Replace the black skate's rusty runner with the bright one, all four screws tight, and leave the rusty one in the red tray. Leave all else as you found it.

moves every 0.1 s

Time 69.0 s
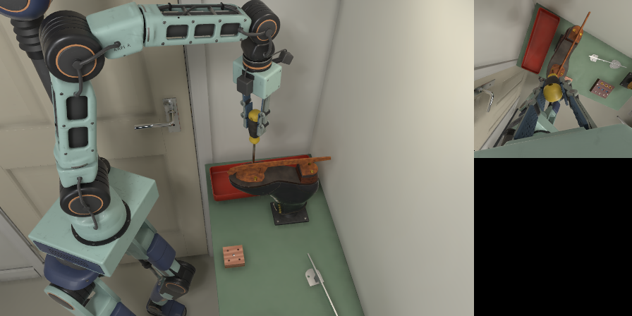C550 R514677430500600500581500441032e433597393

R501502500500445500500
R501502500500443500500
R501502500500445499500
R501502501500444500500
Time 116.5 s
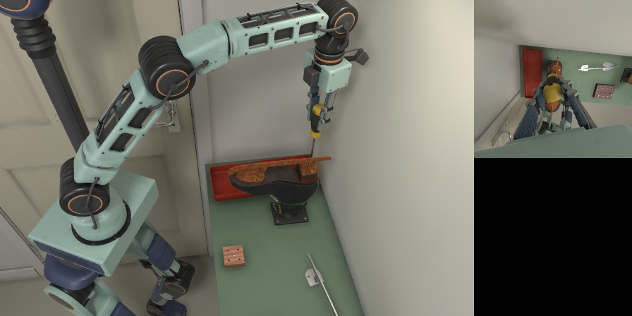C550 R554676433503600500537499407032e469614402

R500500500501550500500
R499500501501543500500
R500503500501526500500
R500505500500505500500
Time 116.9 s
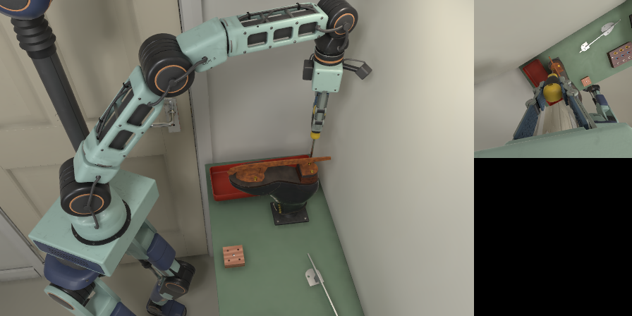C550 R554677434502600500487500401032e469614404

R500503499500481500500
R500502499499463500500e499499498
R501502499499451500500
R501502500498447500500
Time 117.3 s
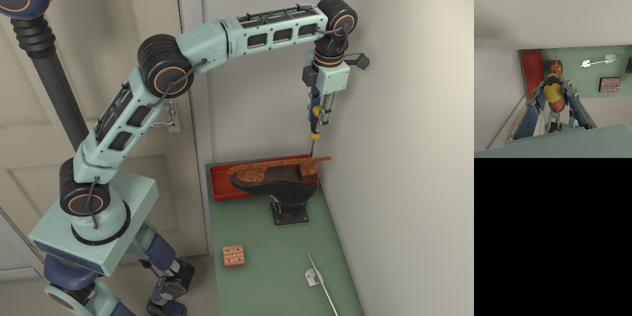C550 R554677433503600500543499410032e469614403

R501502500498445500500
R501502500499444500500
R500502500499445500500
R500502500498445500500
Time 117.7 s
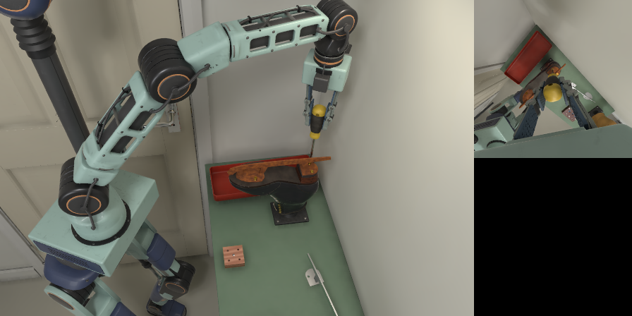C550 R554677433503600501596497471032e470614399

R501502500498448500500
R501502500499455500500
R501502500499472500500
hold
